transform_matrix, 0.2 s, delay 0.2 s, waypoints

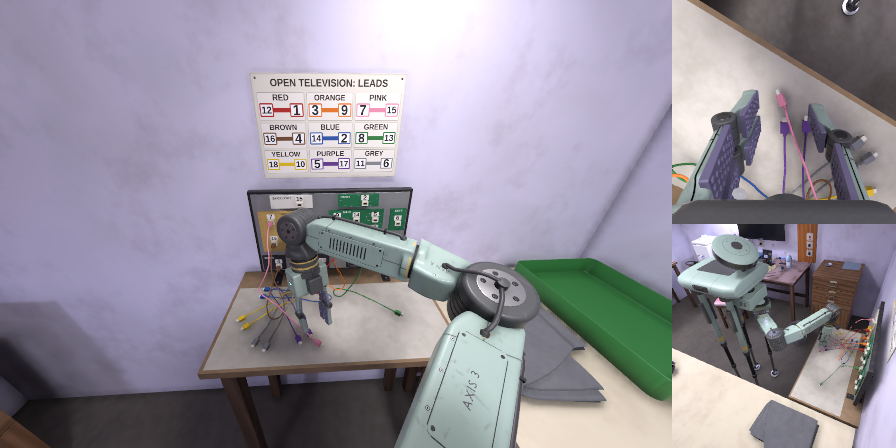R 639 26 102, -17 -11 -98, -50 87 -1, 46. Base. Head -3 27. Camera 248 -5 566, 89 -5 -45, -5 -100 0
matrix: -0.849 -0.498 -0.174 0.639 -0.485 0.867 -0.113 0.026 0.207 -0.011 -0.978 0.102; gripper: 0.046
base: 0.000 0.000 0.000
head: -0.054 0.470

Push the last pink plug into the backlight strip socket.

matrix: -0.699 -0.705 -0.119 0.638 -0.696 0.709 -0.114 0.017 0.165 0.003 -0.986 0.063
